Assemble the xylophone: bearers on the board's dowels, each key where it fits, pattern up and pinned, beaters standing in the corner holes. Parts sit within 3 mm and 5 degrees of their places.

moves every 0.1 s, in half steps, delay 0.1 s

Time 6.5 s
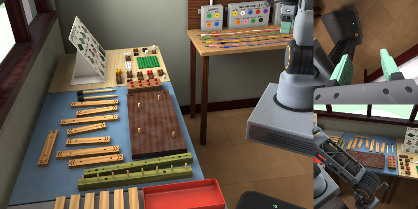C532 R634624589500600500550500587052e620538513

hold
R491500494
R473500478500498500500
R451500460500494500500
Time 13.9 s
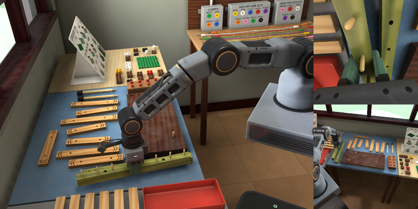C532 R473692457500600500472500596028e543601477

R497468601500452500500
R499486610501452498500
R499496612501452498500
R499500610500452500500
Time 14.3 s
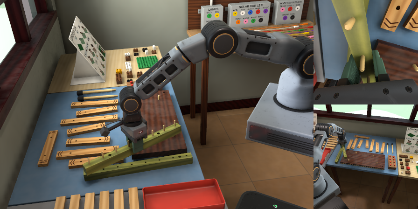C532 R472686478501600500440501580028e543591487

R499500610500452500500
R499500610502450501500
R497500611502450501500
R499500610500452500500
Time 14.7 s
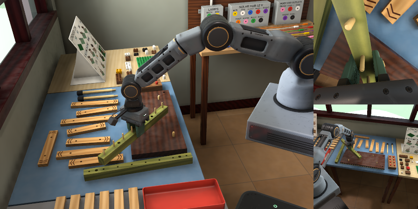C532 R472687501501600500416501554028e543590499

R499500610500452500500
R499502612500452500500
R499504610502452501500
R498506605502454501500
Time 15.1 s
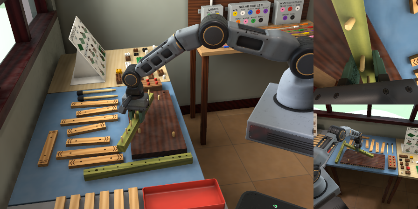C532 R472687524501600500402501521028e543592510

R499510587500460500500
R500510562500470500500
R500506531
R499500510
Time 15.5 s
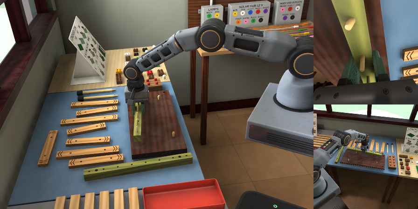C532 R472689541501600500400501495028e543599520

R499498502500500500500
hold
hold
R501504498499498502500
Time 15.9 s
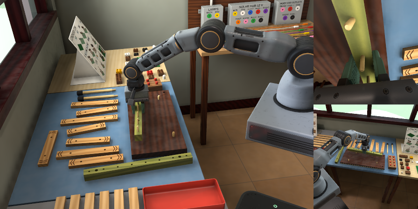C532 R472689541501600500400501495028e544600520

R503508497
R502512499499500502500
R500514500
R500518500
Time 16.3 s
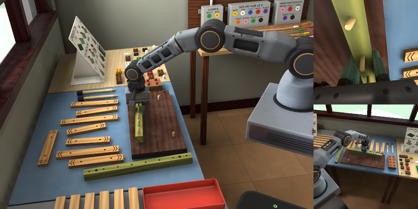C532 R472691541500600500400500494028e544600520

R500520500
R500520500
R500516500
R500510500
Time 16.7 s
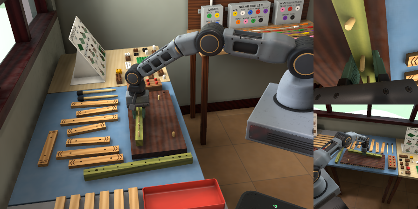C532 R472696541500600500400500495028e543603520

hold
hold
R500502500500500500514
hold
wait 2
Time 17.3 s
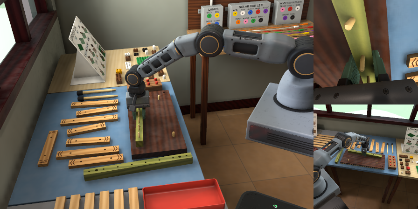C532 R472696541500600500400500495028e543604520

hold
hold
R500482500
R500452500
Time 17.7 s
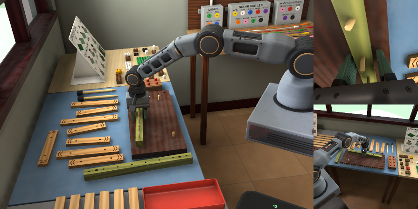C532 R472697541500600500400500495042e543604520

R501432482500510500500
R504434454500532500500
R504454424500548500500
R503476405500552500500
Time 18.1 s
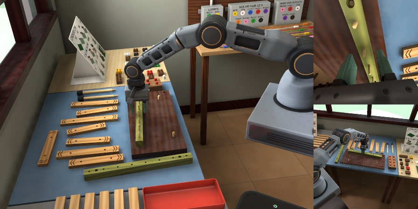C532 R472685537499600500400499504042e544594518

R504494395500552500500
R504500393498552499500
R506500394498554499500
R504500393501554498500
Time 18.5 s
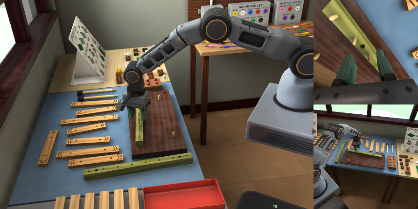C532 R473682516499600500409499541042e545587507

R504500393501554498500
R504500393498554499500
R504500395498554499500
R504504395500552500500
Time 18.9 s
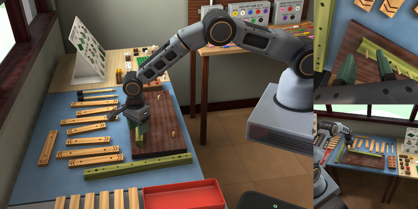C532 R474682494500600501431500573042e545585496

R504518402500552500500
R505540412500552500500
R503554436500548500500
R502556463500538500500
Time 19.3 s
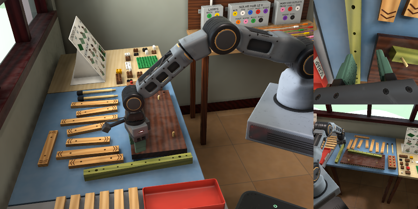C532 R475685475500600501459499591042e544589486

R500542485498524501500
R501520498
R499504502500502500500
hold
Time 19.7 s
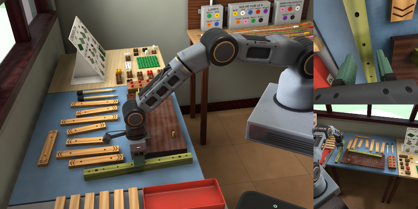C532 R475695468500600500481500598042e543595483

hold
hold
R500518500
R500538500498500501500
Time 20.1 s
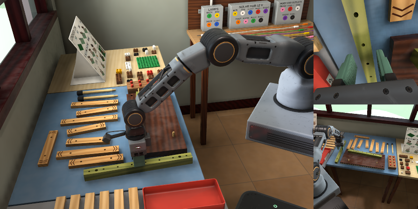C532 R475695468500600501481499598042e543596483

R500544500
R500532500
R500516500500500500500
hold
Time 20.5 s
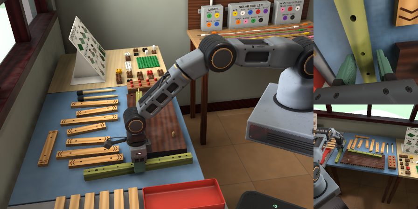C532 R475702468500600500481500598042e541601483

hold
R500500500
R500500500500500500460
R500500500500500500460
R500500500500500500460
hold
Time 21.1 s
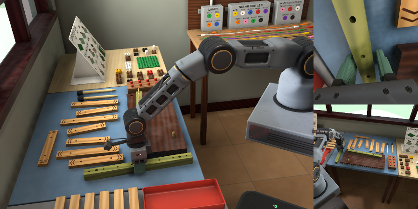C532 R475703468500600500481500598042e541602483

R500500500500500500461
hold
hold
hold
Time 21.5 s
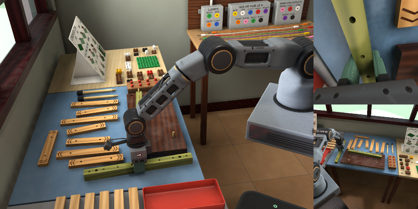C532 R475703468500600500481500598028e541602483

R500498500
R502492501
R503480503500504500500
R508452515500522500500
R515428529500542500500
R523414546500554500500
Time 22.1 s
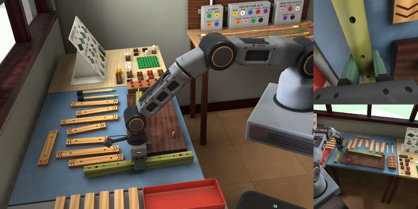C532 R476699469500600500488500599028e542597483

R531414560500560500500
R536424574500562500500
R540436583501562498500
R540454590501562498500
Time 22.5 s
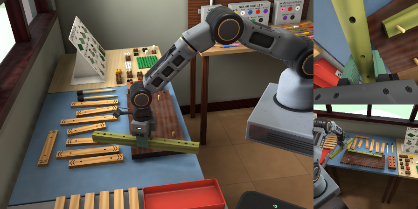C532 R480684479499600500523500597028e548579490

R540470596501562498500
R541486600500562500500
R541498602500560500500
R538510604501562498500
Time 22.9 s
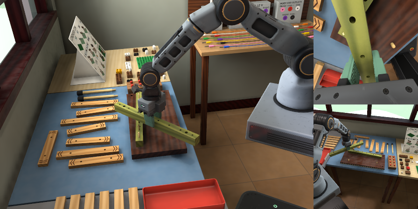C532 R489675498500600500564500577028e554568500

R532518602501562498500
R529528601500560500500
R526534602502556501500
R522538601502538501500
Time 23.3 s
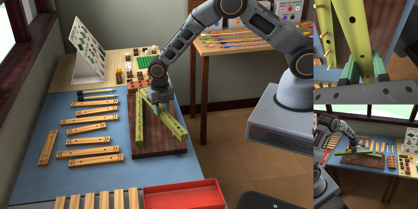C532 R497679522500600500593500536028e556568511

R516540595500518500500
R509536575
R502530552
R499518527
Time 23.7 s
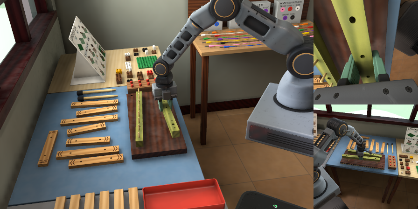C532 R501687541500600499598500519028e554574522

R499506510
hold
hold
R501502498
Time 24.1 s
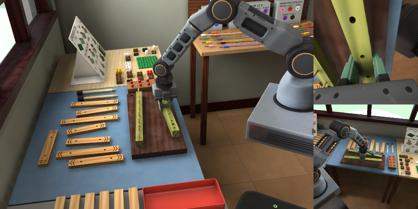C532 R500689545500600500598500519028e554576524

R501506498502500501500
R501510498
R500514500
R500518500
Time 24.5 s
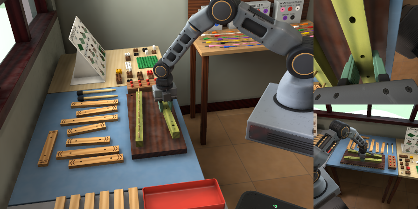C532 R501691544500600501598500519028e553577524

R500520500
R500520500
R500518500
hold
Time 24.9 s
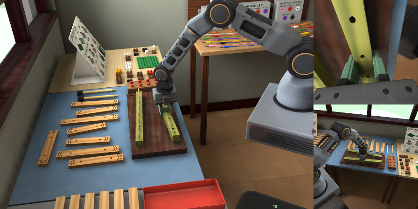C532 R500695544500600501598500519028e552580524

hold
hold
R500500500500500500518
hold
hold
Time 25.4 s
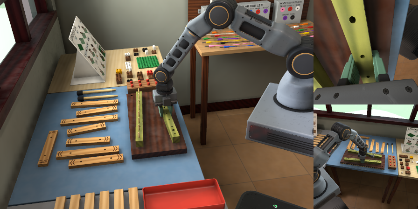C532 R500696544500600501598500519028e552581524

hold
hold
hold
R500484500
R500454500
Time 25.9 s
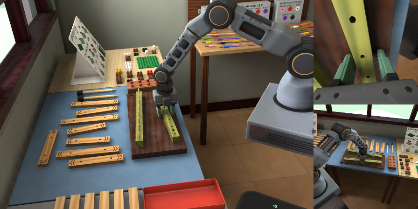C532 R500696544500600501598500519046e552581524

R497432497500486500500
R490430491500462500500
R476444481500444500500
R460464471500438500500
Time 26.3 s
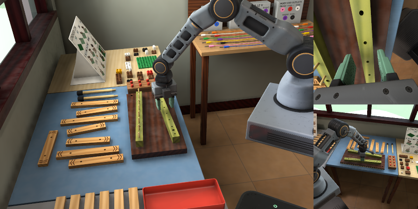C532 R500685544500600501595500531046e555573522

R450482462500438500500
R445494458500438500500
R445500458500438500500
R443500458500436500500
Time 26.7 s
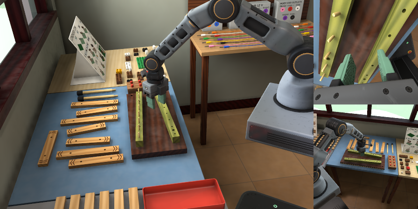C532 R490680536499600500572500569046e553575518

R443502458500436500500
R445504458500438500500
R445506458500438500500
R446506461500438500500
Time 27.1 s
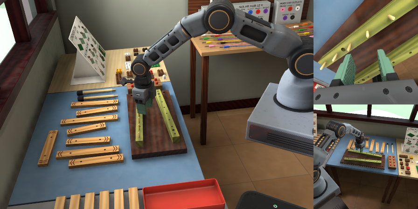C532 R478680528500600500534500594046e547582513

R453508467500446500500
R466512474500458500500
R479512484500474500500
R491506494500488500500
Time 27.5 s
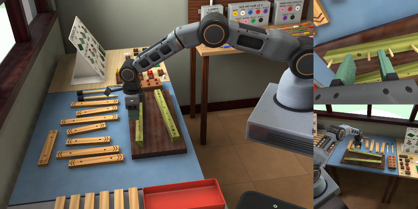C532 R468682521500600500496500600046e543592510

hold
hold
hold
B507500500
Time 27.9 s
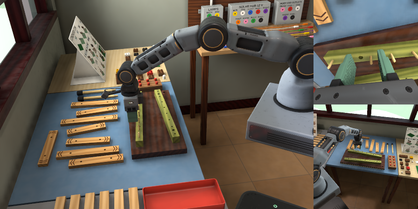C532 R467683520500600500490500600046e542594509

B519500500
B534500500
B546500500
B555500500
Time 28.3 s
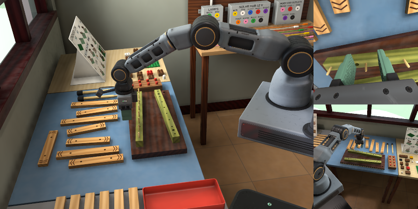C532 R459683525500600500490500600046e536594513

B561500500
B564500499
B564500499
B560500500
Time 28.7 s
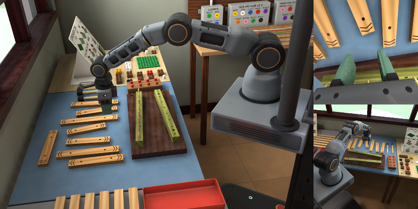C532 R440683536500600500491500600046e515594525

B554500500
B543500500
B531500500
B517500500
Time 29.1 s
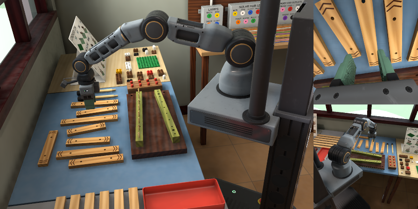C532 R419683548500600500491500600046e496594537

hold
hold
hold
hold
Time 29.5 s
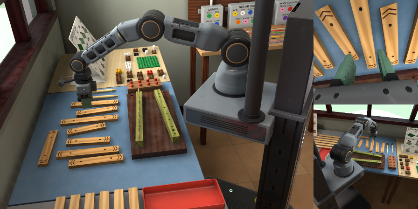C532 R417683550500600500491500600046e492594539

hold
hold
R493506502
R486514505
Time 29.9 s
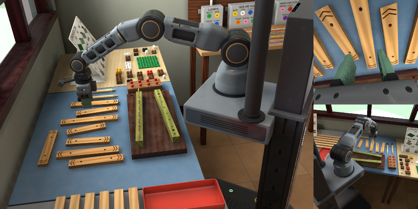C532 R417683550500600500491500600046e492594539

R489534503
R496552501
R500562500
R500558500
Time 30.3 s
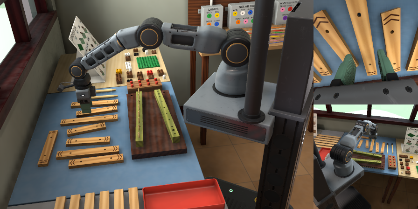C532 R415691550500600500491500600046e490601539

R500552500
R500546500
R500540500
R500532500
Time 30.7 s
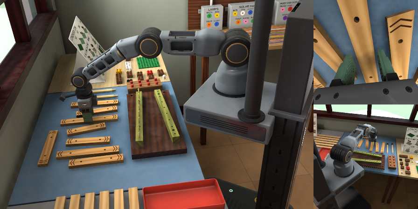C532 R415701550500600500491500600046e489611539

R500518500
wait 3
R500500500500500500460
R500500500500500500460
R500500500500500500460
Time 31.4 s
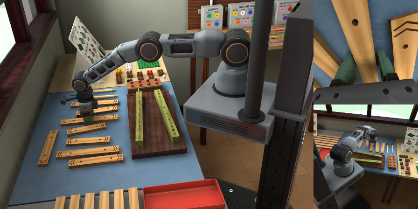C532 R415705550500600500491500600046e489614540

hold
R500500500500500500463
hold
R500496500
R502488501
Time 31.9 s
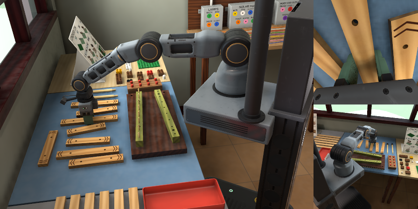C532 R415705550500600500491500600035e489615539

R502466499
R505434497
R515412490
R530406479500498500500
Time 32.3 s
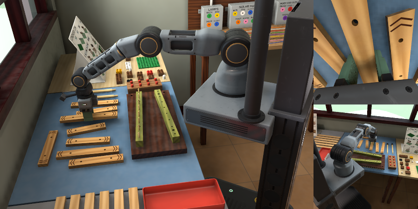C532 R416698550500600500491500600035e490607539

R551418466
R568438454
R579462445
R587482441
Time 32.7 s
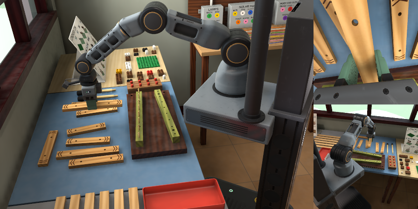C532 R425681543499600500490500599035e495583536

R589494439499498498500
R589500439
R589502439
R589502439
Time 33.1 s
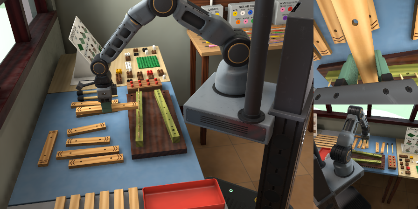C532 R443679531500600500489500599035e503568530

R589504439500498500500
R587506439
R579510447
R560512460
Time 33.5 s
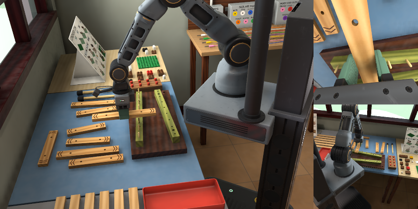C532 R462679518499600500488500599035e511560523

R538512475
hold
hold
hold
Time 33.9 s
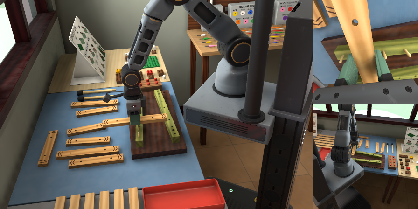C532 R471681512500600500488500599035e513558519

hold
B496500500
B483500500
R502498499 B467500500
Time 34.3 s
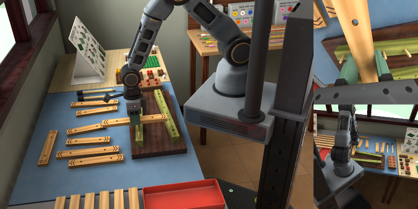C532 R471682512500600500488500599035e513558519

B455500500
B451500501
B456500501
B470500500
